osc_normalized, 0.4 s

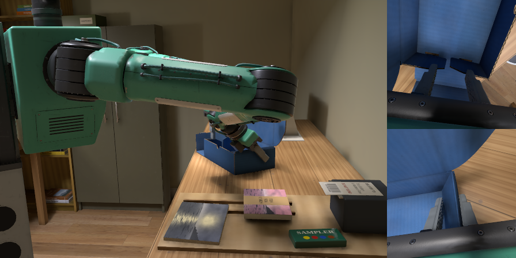R 634 -177 45, 67 -7 -73, -11 -99 0, 27. L 621 42 76, 1 0 -100, -99 10 -1, 49. Base. Camera -117 -1064 392, 48 85 -21, 87 -50 -3

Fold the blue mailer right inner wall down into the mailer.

[-0.008, -0.053, -0.071, 0.002, 0.003, 0.002, 0.81, 0.000, 0.000, 0.000, 0.000, 0.000, 0.000, 0.08, 0.000, 0.000, 0.000]
